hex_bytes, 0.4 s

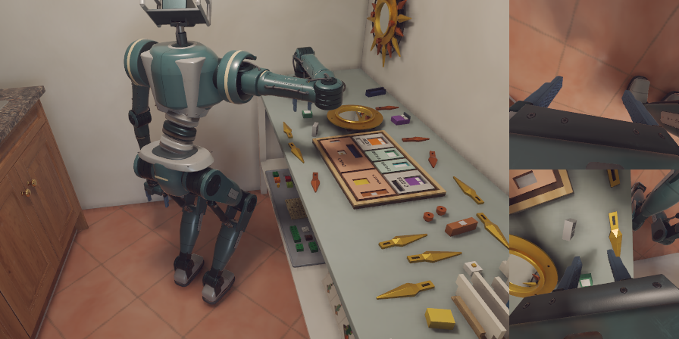R 167 630 1380, -1 100 1, -99 0 -13, 48. L -565 1237 1569, -1 100 0, 88 1 -48, 110. Base. Camera 1532, -2 56 83, 100 4 0

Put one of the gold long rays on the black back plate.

80080080080080080091480080080080080080000069EA00816
